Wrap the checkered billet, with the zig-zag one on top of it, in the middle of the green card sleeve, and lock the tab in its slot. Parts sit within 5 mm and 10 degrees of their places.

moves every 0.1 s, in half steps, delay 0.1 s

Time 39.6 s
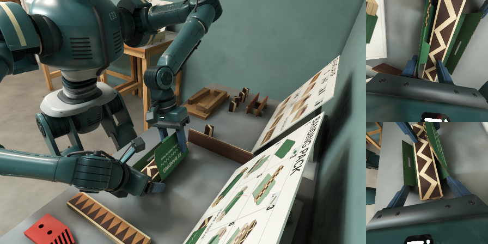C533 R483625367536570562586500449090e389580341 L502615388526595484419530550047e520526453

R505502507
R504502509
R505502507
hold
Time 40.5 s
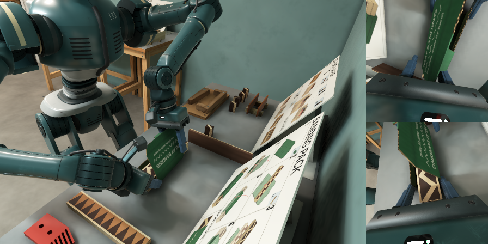C533 R484625368536570562586500449064e390580341 L502615388525595484419530550047e520526454

L487472506503498506500
L480460511508500514500
L480446514513500521500
L488440509515500525500
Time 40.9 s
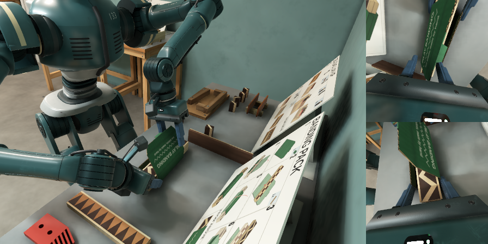C533 R484625368536569562586500449064e390580341 L499608390520597488416524549047e520523456

L494440503515500525500
L498458499511500520500
L501476498508500514500
L503490499505500507500
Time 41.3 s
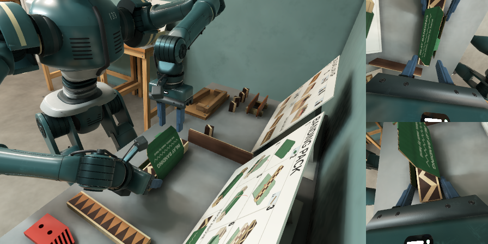C533 R484625368536569562586500449064e390580341 L498596391503600498414503551047e522522460

hold
hold
hold
hold
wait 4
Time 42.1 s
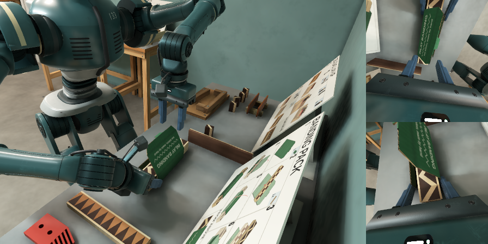C533 R484625368536569562586500449064e390580341 L498595391500600500414500551047e523523459

hold
hold
L497500501
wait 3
L534504481500500500539
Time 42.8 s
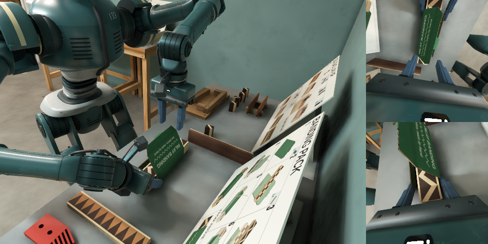C533 R484625368536569562586500449064e390580341 L498595391500600500414500551047e523523459

L564508465500498500500
L549514475
L516516493e499506495
L497520501e498502496
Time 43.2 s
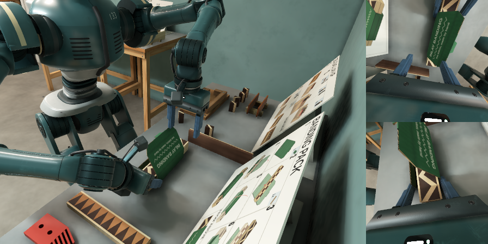C533 R484625368536569562586501449064e389580341 L507597386499600500413499550074e523526458

L491520504
L483524509
L480528511
L480532511
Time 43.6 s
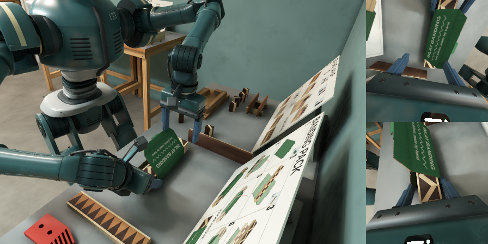C533 R484625368536569562586501449064e390580341 L504601388499600501413499550087e523527457

L480534511
L482538511
L486538508
L489538507
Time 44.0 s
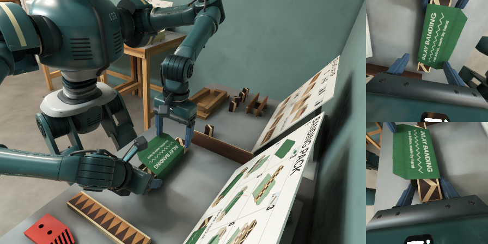C533 R484625368536569562586500449064e389580341 L499609391499600500413499550087e523529457

L493536505
L495532501
L497528501
L500520500
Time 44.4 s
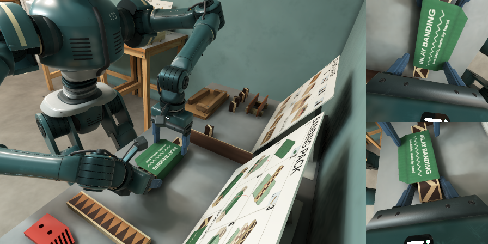C533 R484625368536569562586500449064e389580341 L498616391499600500413499550086e523533456

L502516501
L500500500
hold
hold
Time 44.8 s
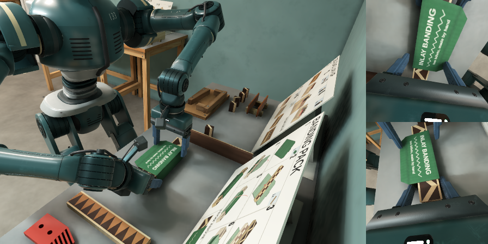C533 R484625368536569562586500449064e390580341 L497617391499600500413499550086e523534455

hold
hold
L503512499
L503520499499500497500
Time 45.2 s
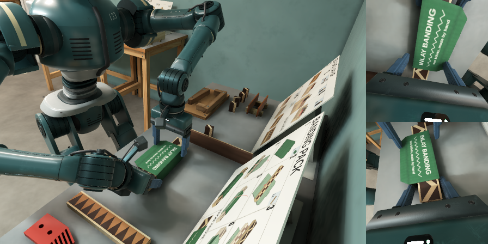C533 R484625368536569562586500449064e390580341 L498617391499600500413499550087e523534456

L503518499
hold
hold
hold
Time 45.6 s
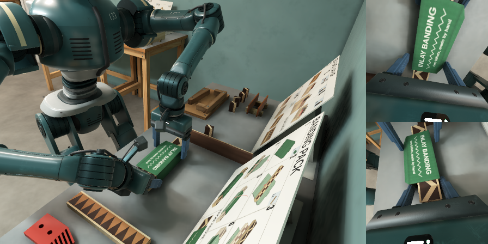C533 R484625368536569562586500449064e390580341 L498619391499600500413499550087e523535455

L503510499498500499492
L503514499
R500500500 L503514499
L503512499
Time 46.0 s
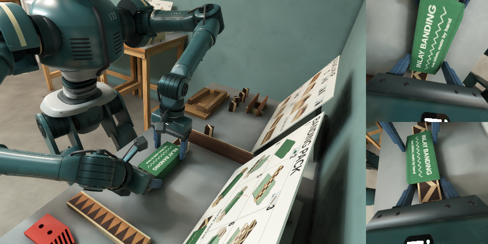C533 R484625368536569562586500449064e390580341 L497621391499600500413499550079e524536455

L502506501
hold
L502500501501500498497
L502500501501500498496
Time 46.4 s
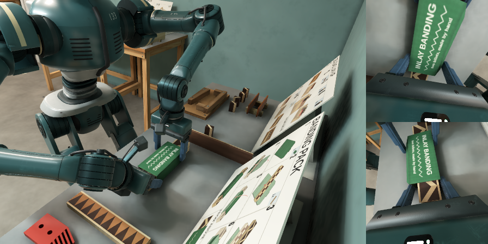C533 R484625368536569562586500449064e389580341 L498622391500600500414500550079e523536455

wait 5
R500500500 L500498500
hold
hold
L501498498500500500490
L504498498500500500490
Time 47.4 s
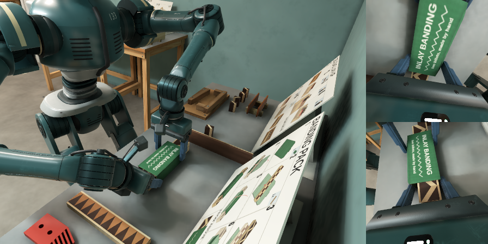C533 R484625368536569562586500449064e390580341 L498621392500600500413500550077e523536455

L503498499500500500490
L500500500500500500490
L500504500
L498506499
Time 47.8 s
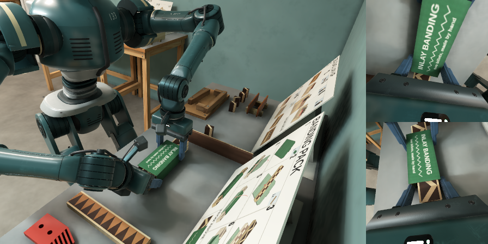C533 R484625368536569562586501449064e390580341 L498621391500600500413500550065e523536455

hold
hold
L499504502502500501504
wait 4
R500500500500500500518 L500504500502500501520
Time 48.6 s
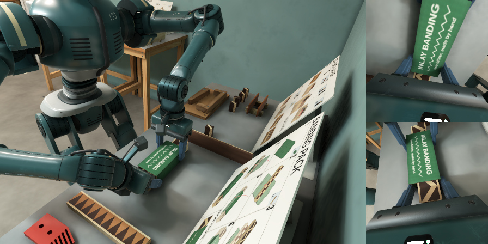C533 R484625368536570562586501449064e390580341 L498622391501600500413501550065e523536455

hold
L500502500
R500500500
hold
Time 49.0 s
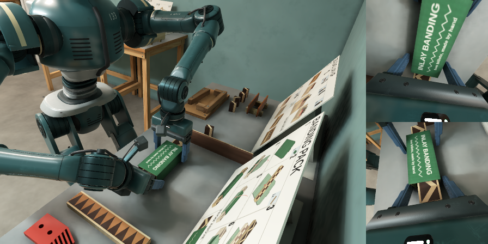C533 R484625368536570562586501449081e390580341 L498622391500600500413500550085e523536454

hold
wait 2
R495494493 L500490500
R485480478 L500472500
R479464465496500500500 L500460500
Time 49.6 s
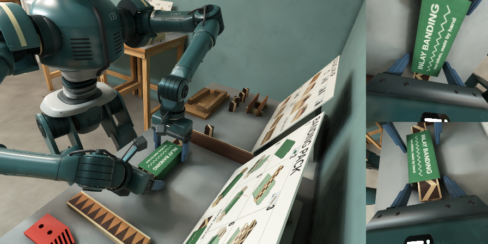C533 R483624367536570562586501449082e389580341 L498621391500600500413500550085e523536454

R475448460490500506500 L500456500
R476446461488500509500 L498450503
R480458470490500506500 L497442510
R488472481494500503500 L496442514
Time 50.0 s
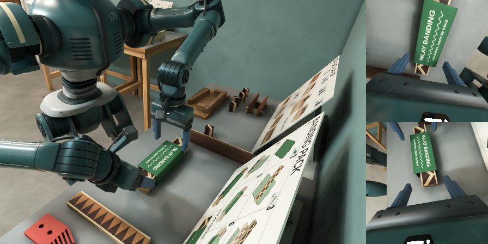C533 R478613358534575557586500449082e386573338 L498610392500600500413500550085e524531457

L495454516
L497472512
R500502500
L500498500
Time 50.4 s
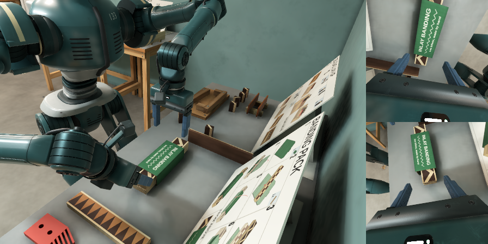C533 R477611357533577555586500449082e385571338 L497601395500600500413500550085e524525461

hold
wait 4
R500498500
hold
hold
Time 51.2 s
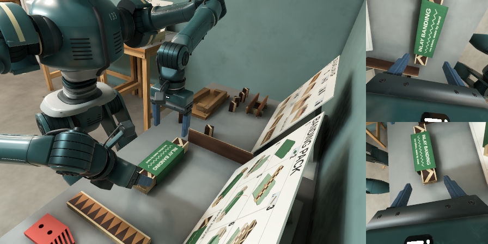C533 R477611357533577555586500449082e385571338 L497601395500600500413500550085e524525461

hold
hold
hold
hold
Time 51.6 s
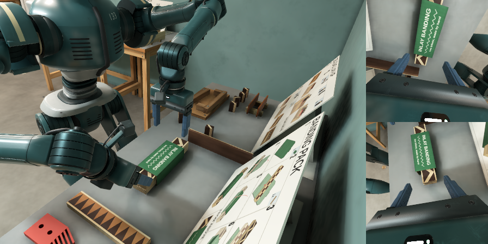C533 R477610357533577555586500449082e385571338 L497601395500600500413500550085e524525461

hold
hold
hold
hold
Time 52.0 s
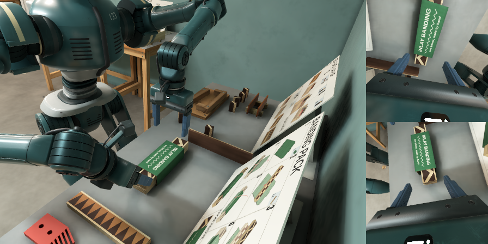C533 R477610357533577555586500449082e385571338 L497601395500600500413500550085e524525461

done
